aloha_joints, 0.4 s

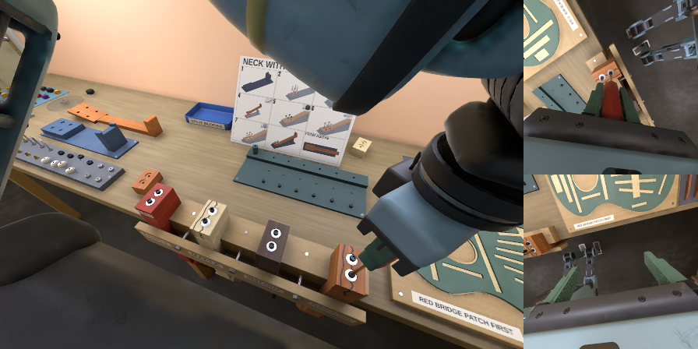R joints 40 114 23 126 132 -102 43, 291 -365 302, 0 0 -100, 0 -100 0, 110. L joints 159 0 -100 104 130 -73 141, 317 -80 214, 0 0 -100, -73 68 0, 26. Torso joints 404. Base. Head 20 48. Camera 189 27 447, 63 23 -74, 34 -94 0
[2.773, -0.008, -1.748, 1.811, 2.271, -1.278, 2.462, 0.24, 0.692, 1.998, 0.402, 2.197, 2.297, -1.780, 0.746, 1.00, 0.404, 0.000, 0.000, 0.000, 0.350, 0.839]

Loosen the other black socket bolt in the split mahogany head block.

[2.610, 0.007, -1.590, 1.799, 2.127, -1.446, 2.192, 0.00, 0.696, 1.998, 0.403, 2.196, 2.299, -1.783, 0.746, 1.00, 0.403, 0.000, 0.000, 0.000, 0.349, 0.839]
